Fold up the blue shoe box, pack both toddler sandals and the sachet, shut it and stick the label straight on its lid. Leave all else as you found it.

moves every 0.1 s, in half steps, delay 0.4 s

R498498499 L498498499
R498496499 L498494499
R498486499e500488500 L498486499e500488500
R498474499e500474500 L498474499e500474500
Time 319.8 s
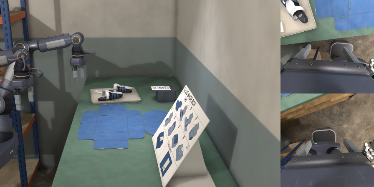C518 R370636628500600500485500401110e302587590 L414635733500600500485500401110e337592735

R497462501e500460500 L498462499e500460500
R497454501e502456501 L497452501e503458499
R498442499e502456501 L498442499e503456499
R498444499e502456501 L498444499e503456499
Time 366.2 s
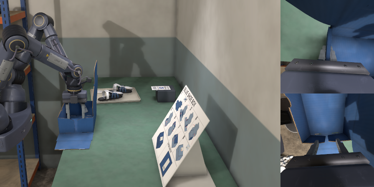C518 R424657644501600500600499508059e377555599 L427671702538593502507499400009e369554731

R487472457506514504500 L498516504
R476470418513526509500 L498522504500500500500
R468490406523546516500 L498526504500500500504
R471516418531560522500 L498528504
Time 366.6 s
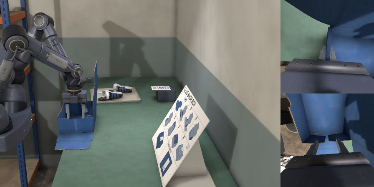C518 R424656643500600500600500507060e376555598 L427671702538593502507500400009e369554731

R473528422534570526494 L500528504
R477530424536570527500 L498524504
R477528426534570526494 L500526504
R479528426534570526500 L500526504
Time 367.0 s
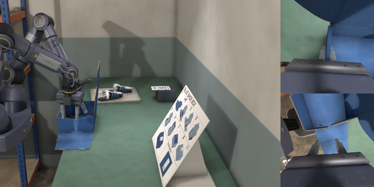C518 R418654626492598516597511479053e366553587 L427673702538593502506500400010e370555729

R479528424534570526494
R483528425534568526500 L502524504
R483538427534568526494
R488550435532564524500
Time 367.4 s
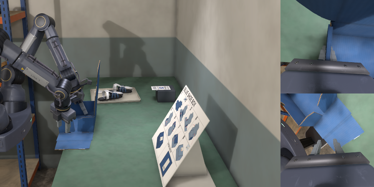C518 R414660610490589545571539441041e362556577 L427674702536593502506500400010e371556730

R496576466523548518494
R504590496511526509500
R505566510504510504494
hold
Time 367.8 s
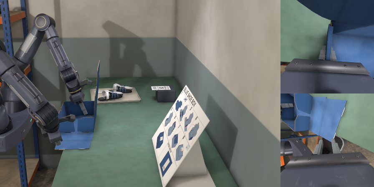C518 R410669595502573568528565429029e363563567 L427674702536593502507499400010e371556730

R500500502498500500494
hold
R500498504500500498489 L502522504502502494490
R498496524 L502518504
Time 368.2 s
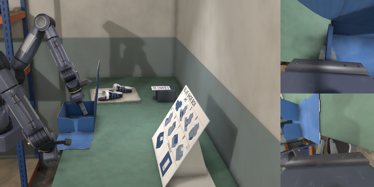C518 R411682595507570571517570430017e369573560 L427674702535593502507499400010e371556730

R497490548500500500500 L502514504
R496458554 L504512504
R495422542 L504512504500500494500
R495394548 L504512502
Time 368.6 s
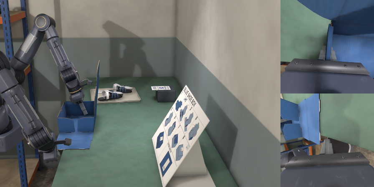C518 R411681596508570571517570430000e369572560 L427674702535594502507500400010e371556730

R495384546
R500392564500498496500
R506410583501500492500
R528436584489502487500
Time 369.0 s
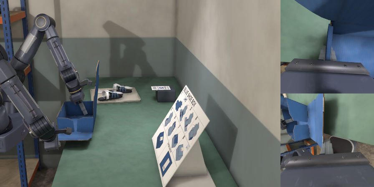C518 R411668605508570571517569430000e362562568 L426674702535594502506500400009e371556730

R555454574471508484540
R570468561457512481540
R571476549449516479540
R562482536447518480540
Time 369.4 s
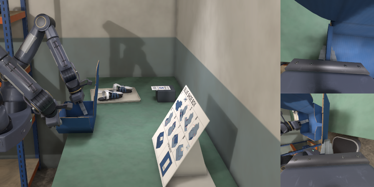C518 R413649620512572569520566428000e351552578 L426674702535594502506500400009e371556730

R552484530449520483540
R538486525451520487531
R519486519455518491500
R507488518462516493500
